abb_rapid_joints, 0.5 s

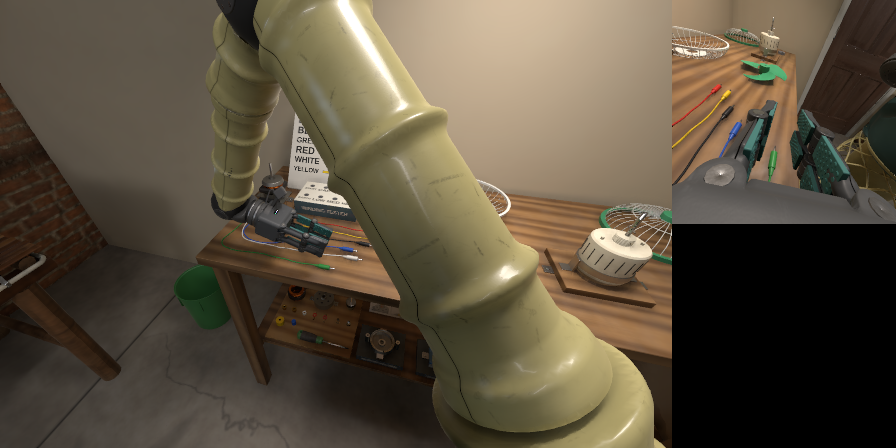R joints 136 -12 14 100 146 102 161, 600 -177 88, -58 -76 -30, -80 60 1, 30. Torso joints 447. Head -21 37. Camera 132 -32 509, 74 -29 -61, -37 -93 0
MoveAbsJ [135.8,-12.0,13.9,100.1,146.1,102.0,161.4], vmax, fine, tool0;
g_MoveTo 30.1;
Set_torso [447.3];
Set_head [-21.5,37.3];

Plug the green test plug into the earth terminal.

MoveAbsJ [134.7,-12.4,13.8,100.0,146.0,100.7,162.0], vmax, fine, tool0;
Set_head [-21.4,37.3];
